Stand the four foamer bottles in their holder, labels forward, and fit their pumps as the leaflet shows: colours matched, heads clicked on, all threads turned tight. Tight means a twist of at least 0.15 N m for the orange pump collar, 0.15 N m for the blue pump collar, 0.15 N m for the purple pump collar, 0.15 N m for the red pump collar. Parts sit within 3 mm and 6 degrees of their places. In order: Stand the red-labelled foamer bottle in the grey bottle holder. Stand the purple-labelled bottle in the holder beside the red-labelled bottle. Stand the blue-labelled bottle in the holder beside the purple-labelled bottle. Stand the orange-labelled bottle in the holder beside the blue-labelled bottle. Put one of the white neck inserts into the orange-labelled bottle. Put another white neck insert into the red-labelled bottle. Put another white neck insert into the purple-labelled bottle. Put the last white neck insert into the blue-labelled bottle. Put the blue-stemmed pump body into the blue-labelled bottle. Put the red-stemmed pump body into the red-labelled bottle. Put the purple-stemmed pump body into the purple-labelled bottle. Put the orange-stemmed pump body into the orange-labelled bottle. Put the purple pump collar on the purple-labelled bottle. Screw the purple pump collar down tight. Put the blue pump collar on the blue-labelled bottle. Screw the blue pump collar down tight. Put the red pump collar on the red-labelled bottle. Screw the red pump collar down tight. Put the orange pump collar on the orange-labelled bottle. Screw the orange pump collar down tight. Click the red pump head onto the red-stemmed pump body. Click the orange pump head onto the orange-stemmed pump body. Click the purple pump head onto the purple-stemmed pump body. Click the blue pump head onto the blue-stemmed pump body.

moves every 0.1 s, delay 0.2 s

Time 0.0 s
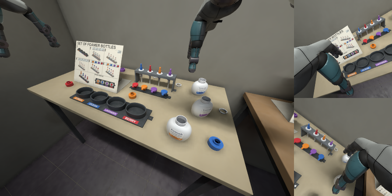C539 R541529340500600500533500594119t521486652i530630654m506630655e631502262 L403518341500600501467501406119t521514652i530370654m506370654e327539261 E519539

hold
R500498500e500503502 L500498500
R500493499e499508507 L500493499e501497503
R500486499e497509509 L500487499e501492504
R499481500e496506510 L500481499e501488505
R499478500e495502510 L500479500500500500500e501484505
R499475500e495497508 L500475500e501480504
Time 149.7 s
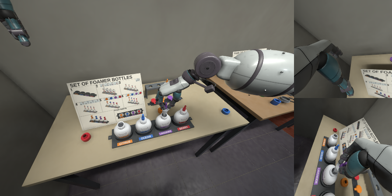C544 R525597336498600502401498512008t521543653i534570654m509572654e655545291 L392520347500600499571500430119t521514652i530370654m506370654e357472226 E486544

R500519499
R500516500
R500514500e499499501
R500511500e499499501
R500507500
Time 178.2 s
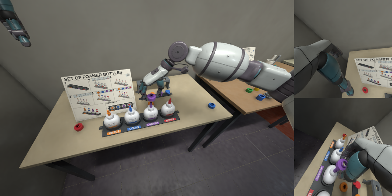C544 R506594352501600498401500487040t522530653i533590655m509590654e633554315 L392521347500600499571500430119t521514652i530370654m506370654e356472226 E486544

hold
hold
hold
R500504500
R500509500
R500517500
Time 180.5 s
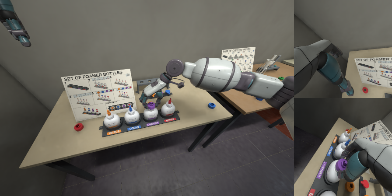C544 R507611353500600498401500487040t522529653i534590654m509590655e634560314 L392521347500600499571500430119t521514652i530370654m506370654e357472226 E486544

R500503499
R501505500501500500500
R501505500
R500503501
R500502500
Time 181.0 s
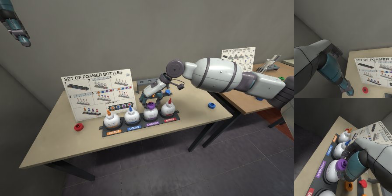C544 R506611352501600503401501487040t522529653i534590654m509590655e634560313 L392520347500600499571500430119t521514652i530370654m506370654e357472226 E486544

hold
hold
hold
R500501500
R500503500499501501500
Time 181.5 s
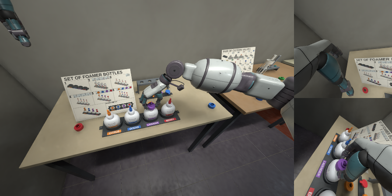C544 R506612352501600503401501487040t522529653i534590654m509590655e634560313 L392520347500600499571500430119t521514652i530370654m506370654e357472226 E486544

R500504500499508501500
R500504500499517502500
R500503499499526501500
R500502498499533501500
R499501498500537500500
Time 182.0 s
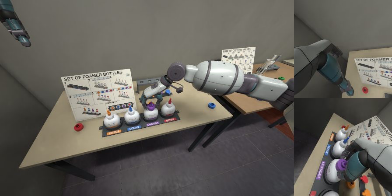C544 R506614352500600501400499503040t522529653i534590654m509590655e636561311 L392521347500600499571500430119t521514652i530370654m506370654e357472226 E486544

R500501498501538500500
R499501498501538500500
R499501498501540500500
R499502498500543500500
R498502499500546500500
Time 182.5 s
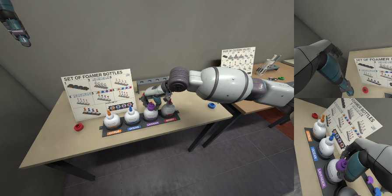C544 R506614352500600500421500562040t522529653i534590654m509590655e639561308 L392521347500600499571500430119t521514652i530370654m506370654e357472226 E486544

R498501499500549499500e464519527
R497501499501551498500
R497501499501552498500e445522535
R497501500500546498500
R498501500500534498500e458510523
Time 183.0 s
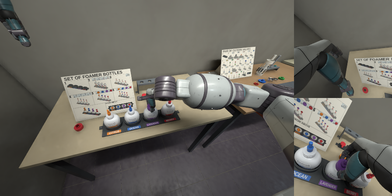C544 R506614351498600500493500600040t522529653i534590654m509590655e626570317 L392520347499600499571500430119t521514652i530370654m506370654e357472226 E486544

R499501499500525498500e469498519
R499501499500521498500e476477520
R498501500499520498500e478459523
R498501501499521499500e478447523
R499501501499525499500e474445522
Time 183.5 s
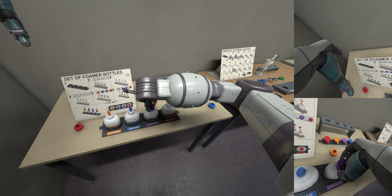C544 R505615351499600500545500589040t522529653i534590654m509590655e608572328 L392520347499600499571500430119t521514652i530370654m506370654e356472226 E486544

R499501501499529499500e469446520
R499501501499530499500e470456516
R499501501499525499500e475470511
R499501501499518499500t500510498i499495499m500496499e481481507
R499500501499510499500t500502500i500499500m500499500e489483505
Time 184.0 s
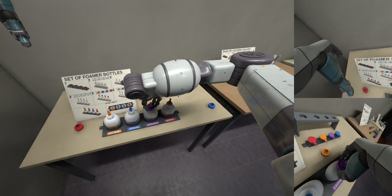C544 R505615351499600500580501560040t522529653i534590654m509590655e596547338 L392521347499600499571500430119t521514652i530370654m506370654e357472226 E486544

Rt500499500i500501500m500501500
R500500500
R500499500500498500500t501499500i500501500m500501500
R501500500500493500500i500501500m500501500e505494498
R502500501500484500500t501497500i500504500m500504500
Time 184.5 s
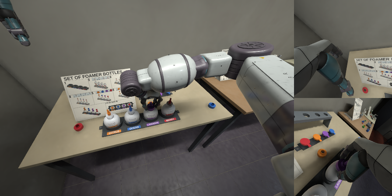C544 R505614351500600499587501550044t521527653i534591654m509592655e591540340 L392520347500600499571500430119t521514652i530370654m506370654e357472226 E486544

R502500502500471500500t500490500i500508500m500507500
R503501500500459500500t500488500i500510500m500509500e534487487
R502499500500451501500i500507500m500506500
R501499500500448501500t499495500i500503500e553488475
R501499499500447501500i500499500e557491470
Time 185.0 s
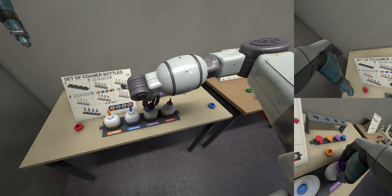C544 R505615352501600499555500583062t522518653i534601654m509600655e599536337 L392521347500600499571500430119t521514652i530370654m506370654e357472226 E486544

R501499499500447501500i500499500
R501500499500447502500e556498463
R500499501500449502500
R501499501500453503500e538496469
R501499500499458502500
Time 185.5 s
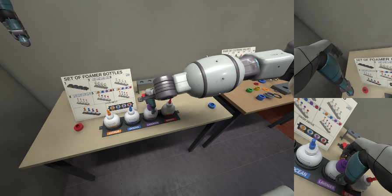C544 R505614352502600500467500594067t521514653i534601654m509601655e623532323 L392520347500600499571500430119t521514652i530370654m506370654e357472226 E486544

R501499501499462502500
R500500501499466502500
R500500501499470502500e503489496
R500500501499471501500t500502500i500498500m500498500
R499499501499471501500t500505500i500495500m500495500
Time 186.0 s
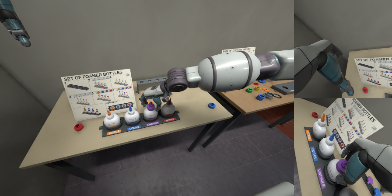C544 R505614352501600501415500552067t521514653i534601654m509601655e635529314 L392520347500600499571500430119t521514652i530370654m506370654e357472226 E486544

R499499501499472501500e496507504
R499500501499472501500t500504500i500498500m500498499e498521505
R500500500499474501500t500501500i500499500m500499500
R500501500499477500500t500503500i500496500m500496500
R499498501499484500500t500504500i500495500
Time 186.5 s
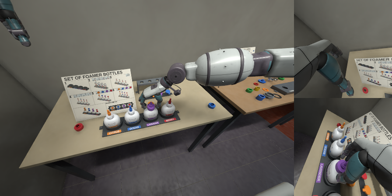C544 R505614352499600502400499505058t521519653i534597654m509597654e634529315 L392520347500600499571500430119t521514652i530370654m506370654e357471226 E486544

Rt500504500i500495500m500495500
Rt500504500i500495500m500495500
Rt500504500i500495500m500495500
Rt500504500i500495500m500495500
Rt500499500i500495500m500495500
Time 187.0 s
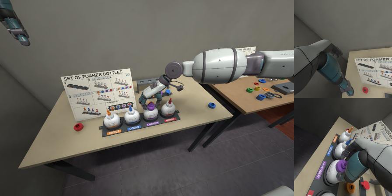C544 R505613352499600501401499487047t521523653i534590654m509590655e632533317 L392520347500600499571500430119t521514652i530370654m506370654e357471226 E486544

Rt500501500i500499500m500499500
Rt500509499i499498500m500497499
Rt501517497i499496499m500495498
Rt501520496i499493498m500492497
Ri499492498
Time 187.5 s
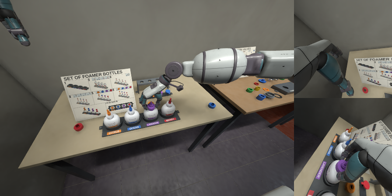C544 R505613352499600501401499487042t521525654i533587655m509588655e632533317 L392520347500600499571500430119t521514652i530370654m506370654e357471226 E486544

Rt501518496i499490498m500490497
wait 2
R500500499500502500500t501523495i499488497m499488496
R500501499500506500500t501524494
R500502499500515500500
R499502499500525500500
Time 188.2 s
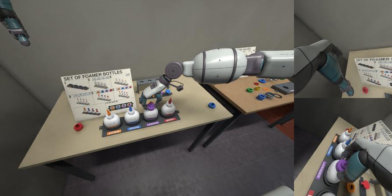C544 R505613352499600501401499488040t522526653i534587655m509587654e632533317 L392520347500600499571500430119t521514652i530370654m506370654e357471226 E486544

R500502499500530500500
R499502499501530500500e507499493
R499502499501529500500e508511494
R499502500500531500500e506525496
R500503500500534500500e502531499
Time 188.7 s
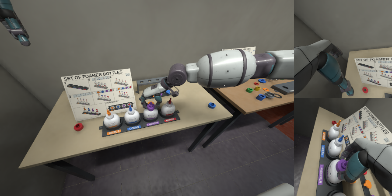C544 R505614352499600500404499528040t521527653i534586654m509587654e635531314 L392520347500600499571500430119t521514652i530370654m506370654e357472226 E486544

R500502501501537500500
R500502500501540499500
R499502501501543499500e477509520
R499502501501545499500
R499502501501547499500e460506531
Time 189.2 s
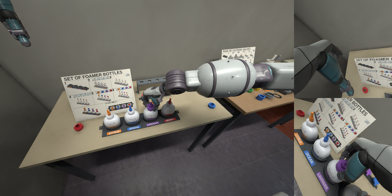C544 R505615352499600499436500577040t521527653i534586654m509587654e635541314 L392520347500600499571500430119t521514652i530370654m506370654e356472226 E486544

R499502501500548499500
R499502501500549498500e448508534
R500502500500549498500e445510531
R499502500500549497500e443491531
R499502500500547498500e444472527
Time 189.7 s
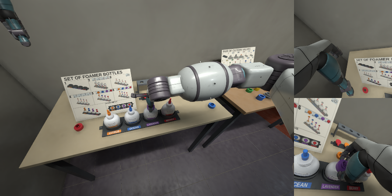C544 R505615352498600499513501599040t521526653i534586654m509587654e617545328 L392520347499600499571500430119t521514652i530370654m506370654e357472226 E486544

R500502501500546497500e445458523
R501502501499537498500e457462514
R501501501499526498500t503522495i498490498m500490497e470471508
R500501501499514498500t501510498i499495499m500495499e481479504
R501501500499506499500t500499500i501500500m500499500e488485502
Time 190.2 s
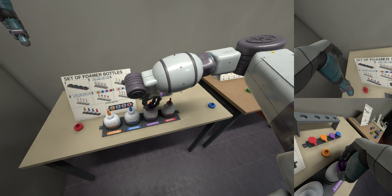C544 R505615352498600500579501561040t521526653i534586654m508587654e594533339 L392520347500600499571500430119t521514652i530370654m506370654e357472226 E486544

R500500500i501500500m500501500e494486500
Ri500501500e495488500 Le500503500
R499498500500496499500t500501500i499502500m500502500
R501502498499489499500t500499500i499502500m500502500
R500497500500476500500t500495500i500507500m500507500e515491494
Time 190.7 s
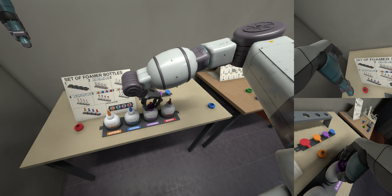C544 R505615353499600500586501550044t521524653i535587654m509588654e588525340 L392520348499600500571500430119t521514652i530370654m506370654e357472226 E486544

R501500499500464501500t501491500i500510500m500510500e526487490
R501500498500454501500t501491500i500511500m500510500e540495485 Le499503500
R501499498500449501500t501495500
R501499500500448501500i500504500e556500475
R502500500500448501500
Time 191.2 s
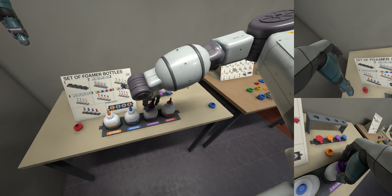C544 R505614351500600499554501584061t521516653i534597654m509598654e597520336 L392519347500600499571500430119t521514652i530370654m506370654e357471226 E486544

R501500500500447502500e557501466
R501500499500447502500
R500499500500450502500e544498468 Le501498500
R501500500500455502500
R500500501499460502500e520488482
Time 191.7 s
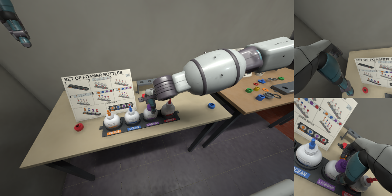C544 R505616352502600500466501594066t522514653i534601654m509601654e622521323 L392521348500600500571500430119t521514652i530370654m506370654e356472226 E486544

R500499501499467502500
R500499501499473502500
R500499501499476502500
R500500501499477501500t500502500
R500500501499477501500t500505500i500496500m501496500e497500502
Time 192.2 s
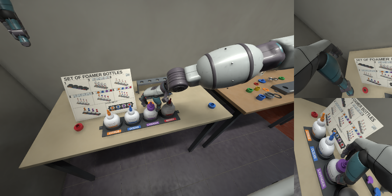C544 R505615352501600501416500554066t522514653i534601654m509601654e630515315 L392520347500600499571500430119t521514652i530370654m506370654e357471226 E486544

R499500501499477500500i500498500m500499500e505520502
R500500501499477500500t500511499i499495500m500495499e506533503
R500500501499476501500t500502500i500498500m500498500e505536504
R500500501499477501500t500503500i500495500m500495500
R500500500499480501500t500501500i500495500
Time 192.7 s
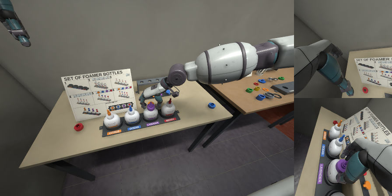C544 R505614352500600501401500516058t522520653i534598654m509598654e631519316 L392520347500600499571500430119t521514652i530370654m506370654e357472226 E486544

R499500499500486500500t500503500m500496500
Rt500503500i500495500m500496500
Rt500503500i500496500m500496500
Rt500503500i500496500m500496500
Rt500498500i500495500m500496500
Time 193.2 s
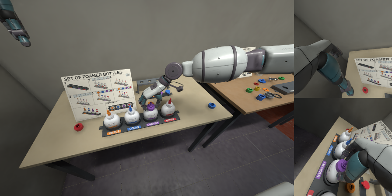C544 R505614352499600501401499487047t522524653i533591654m509592654e630528318 L392520347500600499571500430119t521514652i530370654m506370654e357471226 E486544

Rt499500500i501500500m500501500
Rt500510499i500497499m500497499
Rt501520497i499494499m500493498
Rt502524495i498490498m500490497
Ri499489498m500489497
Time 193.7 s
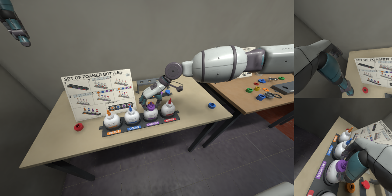C544 R505614352499600501401499487044t521525653i534588654m509589654e630528318 L392520347500600499571500430119t521514652i530370654m506370654e357471226 E486544

Rt502523495i499487498m500487497
Rt502522495
Ri498488497
Rm499488496
hold
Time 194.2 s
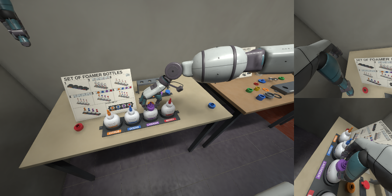C544 R505614352499600501401499487040t522527653i534587655m509588654e630528318 L392520347500600499571500430119t521514652i530370654m506370654e357471226 E486544

hold
R500501500500502500500
R500502499500506500500
R501502499500516500500
R500502499500525500500
R500503499500528500500
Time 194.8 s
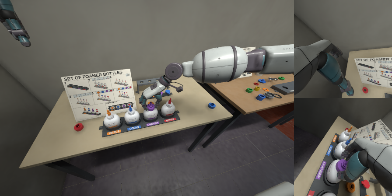C544 R505615352499600501400499491040t521527653i534587654m509588654e631527317 L392520347500600499571500430119t521514652i530370654m506370654e357471226 E486544

R500503499500528500500e507498494
R500503499500527500500e510513495
R500503499500529500500e510527495 Le499502500
R499503500500532500500e507536498
R499503501501535500500e503537501
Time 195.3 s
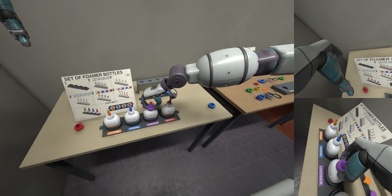C544 R505615352500600500406499535040t521527653i534587654m508588654e634525314 L392520347500600499571500430119t521514652i530370654m506370654e357472226 E486544

R500503500501538500500
R499502501501542500500t503524494m500489497
R499502501501545500500
R499502501501547499500e462507530
R499503501501549499500
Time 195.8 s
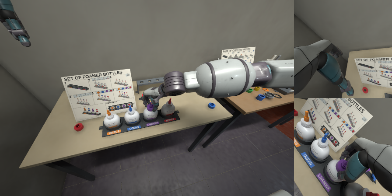C544 R505615352499600499444500583040t521527653i534587654m508588654e633539316 L392520347499600499571500430119t521514652i530370654m506370654e356472226 E486544

R499502501500549498500e447501535
R499502501500549498500e445500533
R499503501500549498500e444497530
R499503501500548498500e443483527
R500503501500547498500e444466522
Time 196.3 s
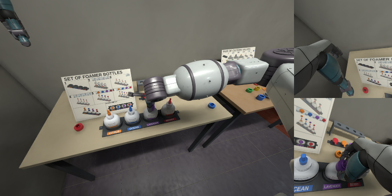C544 R505615352498600499524501597040t522527653i534587654m509588654e613541331 L392520347499600499571500430119t521514652i530370654m506370654e357472226 E486544

R500502501500541497500e451460516
R500502502499530498500e464467509
R500502501499518498500t502513498i499494499m500494499e477476505
R501501501t500501500i500499500m500499500e487483502
Rt500499500i500501500m500501500e492488501
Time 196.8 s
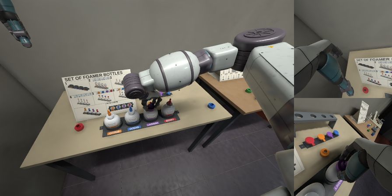C544 R505617352499600500583501556040t521527653i534587654m509588654e590529340 L392521348499600499571500430119t521514652i530370654m506370654e357472227 E486544

Re495488500 Le500503500
R500500500500498500500t501500500i500501500m500501500
R500496500500492500500i500501500m500501500e503487497
R502502497500481500500t500496500i500505500m500504500e510492496
R501500499500467500500t500492500i500509500m500509500
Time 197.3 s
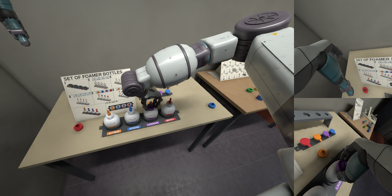C544 R505615352499600499586501551044t521524653i534588654m509589654e586521340 L392520347500600500571500430119t521514652i530370654m506370654e357472226 E486544

R501499499500457501500t500490500i500511500m500511500e538499487
R501499499500451501500t500493500i500508500
R501499499500448501500t500497500e554499477
R501500500500447501500e556498472
R500499501500447502500e559497467
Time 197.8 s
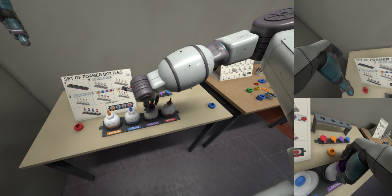C544 R505615352500600499544501590065t521515653i534599654m509601654e599518335 L392520347500600499571500430119t521514652i530370654m506370654e357472226 E486544

R501502499500447502500 Le500504501
R501498500500449502500
R500495501500454503500
R501502499499458502500
R500500501499466502500e510488488
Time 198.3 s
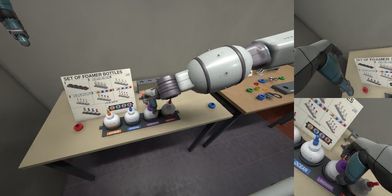C544 R505615352502600501455500589066t521514653i534601654m509602654e623516321 L392520347500600500571500430119t521514652i530370654m506370654e357472226 E486544

R500499502499473502500
R500499501499478502500
R500499501499479501500
R500499501499479501500t500502500i500499500m500499500
R499500501500479500500t500505500i500496500m500496500e496500503
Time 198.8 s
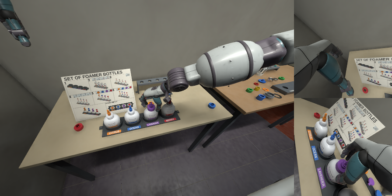C544 R505615352500600501414500550067t521514653i534601654m509602654e628510315 L392520347500600499571500430119t521514652i530370654m506370654e357472226 E486544

R499500502500480500500m500495500e507522502
R500501500499479500500t500502500i500499500m500499500e512535502
R501500501499479501500t500508499i499497500m500497499e511537502
R500500500499479501500t500501500i500498500m500498500
R500500500499481501500t500504500i500495500m500495500
